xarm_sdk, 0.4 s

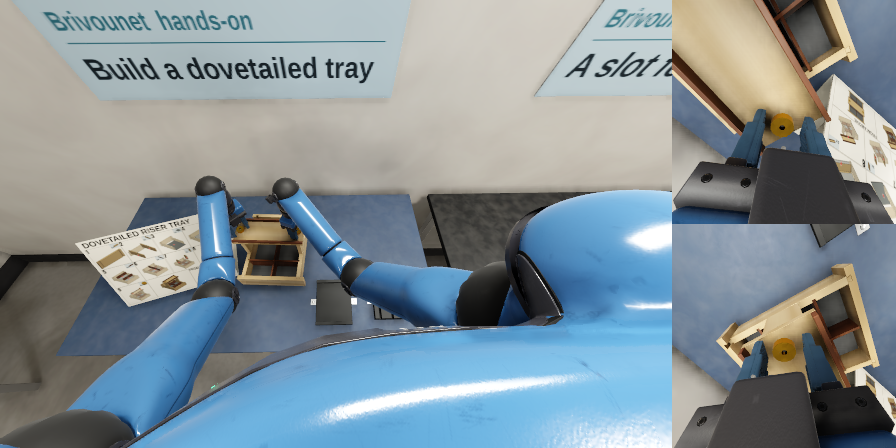R 548 -16 204, 0 0 -100, -79 62 0, 44. L 620 189 205, -1 -1 -100, -45 90 0, 44. Base. Camera 97 -21 921, 51 -17 -84, -31 -95 0
right.set_servo_cartesian([548.4, -15.8, 203.6, 180.0, -0.2, -128.1])
right.set_gripper_position(401)
left.set_servo_cartesian([619.9, 188.6, 205.0, -179.8, -0.6, -153.6])
left.set_gripper_position(398)
base.move(0.0, 0.0, 0.0)

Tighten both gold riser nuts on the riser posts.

right.set_servo_cartesian([545.4, -22.4, 230.1, 180.7, 0.5, -126.1])
left.set_servo_cartesian([617.5, 195.5, 231.4, -180.1, -0.2, -151.6])
